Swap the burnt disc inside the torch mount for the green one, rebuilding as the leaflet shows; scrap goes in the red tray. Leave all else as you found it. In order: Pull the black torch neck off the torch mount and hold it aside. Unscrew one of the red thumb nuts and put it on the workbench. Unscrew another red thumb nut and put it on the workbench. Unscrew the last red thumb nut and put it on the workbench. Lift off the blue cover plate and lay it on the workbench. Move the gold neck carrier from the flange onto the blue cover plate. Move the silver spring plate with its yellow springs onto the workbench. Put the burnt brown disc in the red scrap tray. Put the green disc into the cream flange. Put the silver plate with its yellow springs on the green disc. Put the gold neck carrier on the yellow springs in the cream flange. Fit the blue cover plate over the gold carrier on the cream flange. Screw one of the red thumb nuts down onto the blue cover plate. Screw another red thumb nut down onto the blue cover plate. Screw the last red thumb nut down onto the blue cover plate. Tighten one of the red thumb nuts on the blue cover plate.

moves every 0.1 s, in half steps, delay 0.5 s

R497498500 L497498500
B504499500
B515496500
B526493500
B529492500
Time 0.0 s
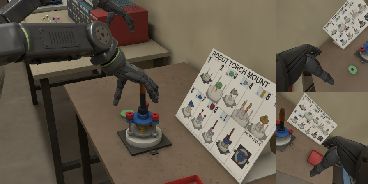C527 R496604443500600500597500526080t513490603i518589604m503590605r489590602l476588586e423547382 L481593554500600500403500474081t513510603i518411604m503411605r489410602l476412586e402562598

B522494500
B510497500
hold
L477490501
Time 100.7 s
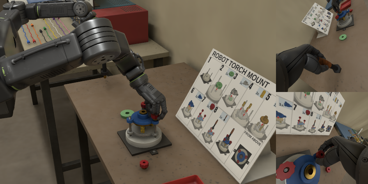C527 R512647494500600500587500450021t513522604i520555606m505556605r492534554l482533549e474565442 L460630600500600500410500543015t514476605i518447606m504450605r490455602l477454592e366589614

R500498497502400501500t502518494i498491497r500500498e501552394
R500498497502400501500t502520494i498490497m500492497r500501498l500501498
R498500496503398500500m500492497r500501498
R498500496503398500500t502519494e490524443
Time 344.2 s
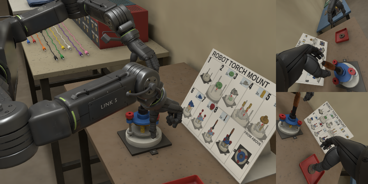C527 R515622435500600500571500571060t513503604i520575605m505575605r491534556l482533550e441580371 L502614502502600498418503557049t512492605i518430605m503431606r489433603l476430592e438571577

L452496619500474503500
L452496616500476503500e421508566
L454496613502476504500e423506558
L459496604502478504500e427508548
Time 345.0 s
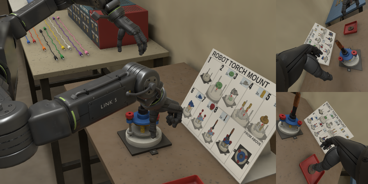C527 R515622436500600500571500571060t513503604i520575605m505575605r491534556l482533550e441580371 L491602532501600499408502538070t512502605i518420606m503420606r489419602l477419589e418568597

hold
hold
L497500500
hold
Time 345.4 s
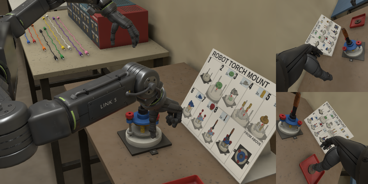C527 R515622436500600500571500571060t513503604i520575605m505575605r491534556l482533550e441581371 L485602547501600500404501528070t512502605i518420606m503420606r489419602l477419589e407570605

hold
hold
L498500499
hold
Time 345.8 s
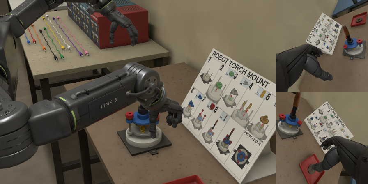C527 R515622436500600500571500571060t513503604i520575605m505575605r491534556l482533550e441580371 L484602549500600500404500527070t512502605i518420606m503420606r489419602l477419589e406570605

hold
hold
hold
hold
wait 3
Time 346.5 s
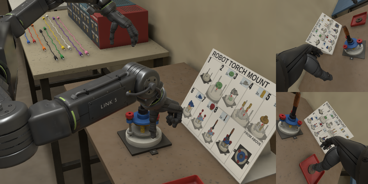C527 R515622436500600500571500571060t513503604i520575605m505575605r491534556l482533550e441580371 L484602549500600500404500527070t512502605i518420606m503420606r489419602l477419589e406570605

hold
hold
hold
hold
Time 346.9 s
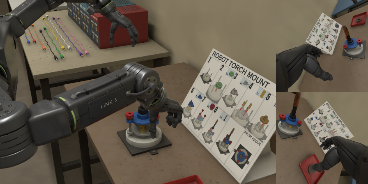C527 R515622436500600500571500571060t513503604i520575605m505575605r491534556l482533550e441580371 L484602549500600500404500527070t512502605i518420606m503420606r489419602l477419589e406570605

hold
hold
hold
hold
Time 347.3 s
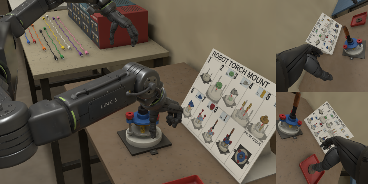C527 R515622436500600500571500571060t513503604i520575605m505575605r491534556l482533550e441580371 L484602549500600500404500527070t512502605i518420606m503420606r489419602l477419589e406570605

done
